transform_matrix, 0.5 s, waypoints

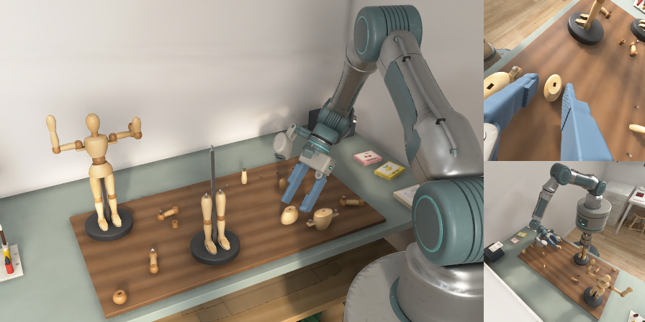R 573 85 58, -29 57 -77, 86 51 6, 45. Camera -488 466 844, 83 -20 -51, -23 -97 0
matrix: -0.428 0.856 -0.292 0.573 0.638 0.514 0.573 0.085 0.641 0.059 -0.766 0.058; gripper: 0.045

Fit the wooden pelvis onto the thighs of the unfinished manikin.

matrix: -0.418 0.863 -0.285 0.562 0.644 0.502 0.577 0.102 0.641 0.058 -0.765 0.033
